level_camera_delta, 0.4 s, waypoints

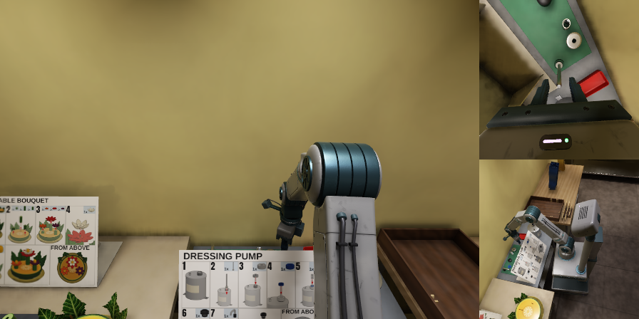R 163 652 564, 1 100 -1, 49 0 87, 40. Base. Camera 813, 0 48 88, 100 0 0

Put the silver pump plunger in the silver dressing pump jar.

R500533499500501500500 B500500500
